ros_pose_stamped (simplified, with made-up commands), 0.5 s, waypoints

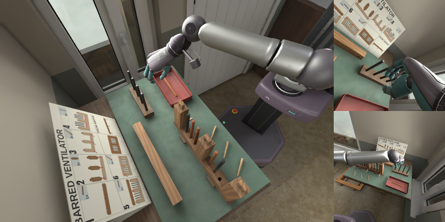R 539 -385 209, 2 -23 -97, 91 -40 11, 23, tips 15 27 125, 24 66 125, 6 66 125, -10 40 66, -21 39 59. Base. Camera 812 0 707, -33 -42 -85, -72 69 -6
pose: {position: {x: 0.5389, y: -0.3854, z: 0.2092}, orientation: {x: 0.834, y: 0.540, z: -0.054, w: 0.103}}
gripper: {position: 0.0232}
thumb: {thumb_x: 0.0149, thumb_y: 0.0275, thumb_z: 0.1247}
index: {index_x: 0.0236, index_y: 0.0656, index_z: 0.1255}
middle: {middle_x: 0.0061, middle_y: 0.0658, middle_z: 0.1253}
ring: {ring_x: -0.0096, ring_y: 0.0400, ring_z: 0.0657}
little: {little_x: -0.0210, little_y: 0.0394, little_z: 0.0595}
base: {forward: 0.0000, left: 0.0000, turn_left: 0.000}

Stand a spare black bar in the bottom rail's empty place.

pose: {position: {x: 0.6193, y: -0.3938, z: 0.2073}, orientation: {x: 0.842, y: 0.537, z: 0.024, w: 0.037}}
gripper: {position: 0.0235}
thumb: {thumb_x: 0.0151, thumb_y: 0.0273, thumb_z: 0.1247}
index: {index_x: 0.0237, index_y: 0.0659, index_z: 0.1256}
middle: {middle_x: 0.0067, middle_y: 0.0661, middle_z: 0.1257}
ring: {ring_x: -0.0095, ring_y: 0.0400, ring_z: 0.0663}
little: {little_x: -0.0215, little_y: 0.0394, little_z: 0.0599}
base: {forward: -0.0002, left: 0.0001, turn_left: 0.000}
